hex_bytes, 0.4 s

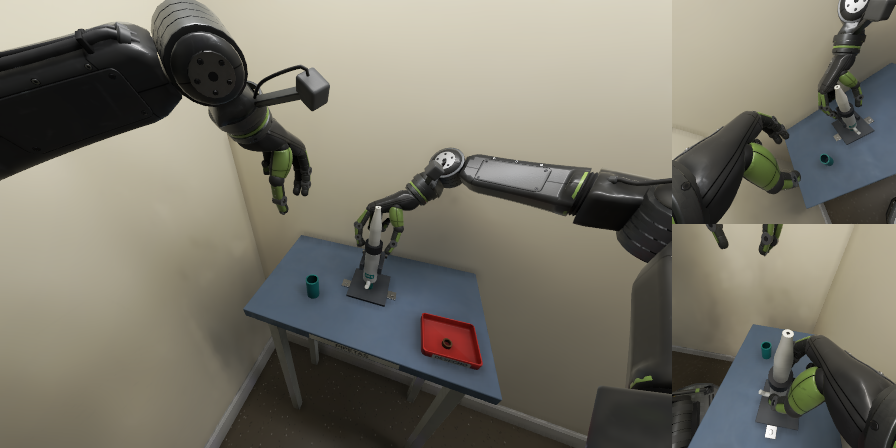R 88 331 396, -23 87 -44, -88 1 48, 49, tips 15 15 124, 24 79 126, 6 78 125, -10 40 66, -22 39 60. L -77 185 352, 1 100 0, -29 0 -96, 52, tips 15 -13 124, 23 -80 125, 6 -80 125, -10 -40 66, -21 -39 59. Base. Camera 486, 0 57 82, 100 0 0

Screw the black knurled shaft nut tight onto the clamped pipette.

80D7FF8017F48078159F48018528007FF79B7FA7FF79E800800800800800800800800800800800800800753800800800800800800800800800800800800800800800800800800
